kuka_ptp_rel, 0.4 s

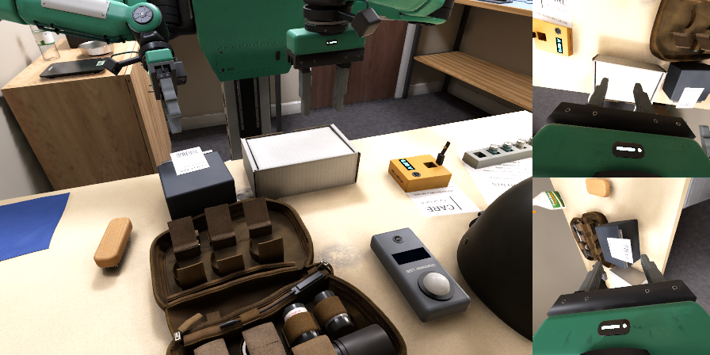R joints 123 63 -122 140 -129 62 -11, 527 -242 132, 72 10 -69, -68 -11 -72, 70. L joints 96 13 -78 74 92 -104 61, 656 13 178, 0 0 -100, 0 -100 0, 48. Torso joints 446. Base. Camera 1147 -191 406, -80 16 -58, 23 97 -5

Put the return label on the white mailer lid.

R: PTP_REL {A1 -10.56, A2 1.15, A3 -1.28, A4 0.72, A5 -22.47, A6 -2.30, A7 8.66}
R: GRIP(30.4)
L: PTP_REL {A1 0.01, A2 -0.05, A3 -0.01, A4 -0.12, A5 0.01, A6 -0.01, A7 -0.07}
